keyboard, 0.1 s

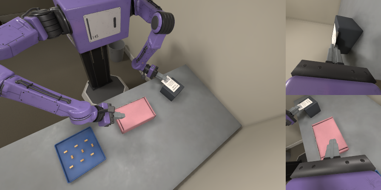R -5 627 216, 74 65 19, 25 0 -97, 0. L 268 698 529, 90 9 -42, -7 100 6, 0. Base. Camera 777, 14 87 48, 99 -16 0

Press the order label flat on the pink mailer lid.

L> r2 x1
